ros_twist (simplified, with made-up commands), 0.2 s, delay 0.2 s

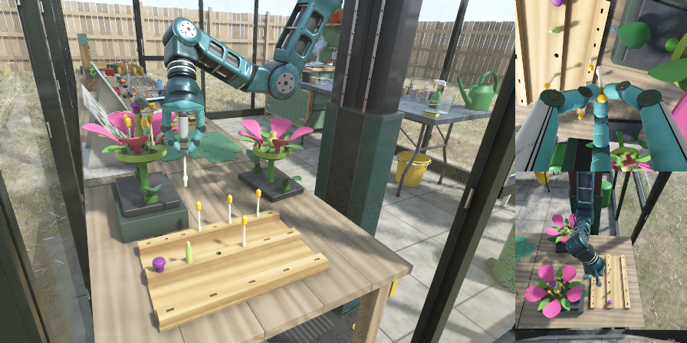R 495 -6 252, 1 -4 -100, -39 -92 3, 6, tips 0 -10 151, 11 6 152, -10 6 152. Base. Camera 747 648 509, -53 -74 -41, -83 56 4

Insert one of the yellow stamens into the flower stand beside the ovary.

twist: {linear: {x: -0.113, y: -0.100, z: 0.099}, angular: {x: 0.07, y: -0.10, z: -0.63}}
gripper: {position: 0.010}
thumb: {thumb_x: 0.000, thumb_y: 0.000, thumb_z: 0.000}
index: {index_x: 0.000, index_y: 0.000, index_z: 0.000}
middle: {middle_x: 0.000, middle_y: 0.000, middle_z: 0.000}
cmd_vel: {linear: {x: 0.000, y: 0.000}, angular: {z: 0.00}}
